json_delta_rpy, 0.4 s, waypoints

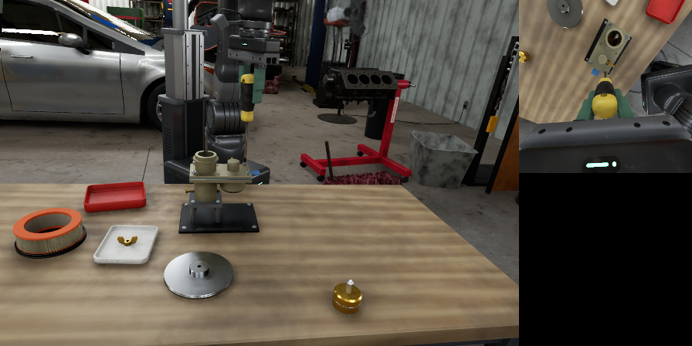R 359 -243 291, 0 0 -100, -99 13 0, 31. Base. Camera 862 -846 439, -56 73 -39, 77 63 7

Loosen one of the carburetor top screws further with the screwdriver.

{"arm": {"position": {"x": 1.3, "y": -0.2, "z": -1.3}, "rotation": {"roll": 0.3, "pitch": 0.0, "yaw": -12.8}, "grip": 0.20}, "base": {"forward": 0.1, "left": 0.1, "turn_left": 0.0}}
